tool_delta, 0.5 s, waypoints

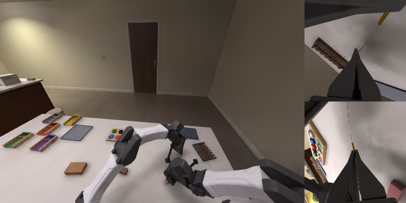R 120 634 368, -42 64 65, 42 77 -49, 3. L 195 639 426, 61 79 4, -57 40 72, 0. Camera 672, 0 48 88, 100 0 0

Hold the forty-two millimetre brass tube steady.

R500500500500500500498 L508504501499500499500
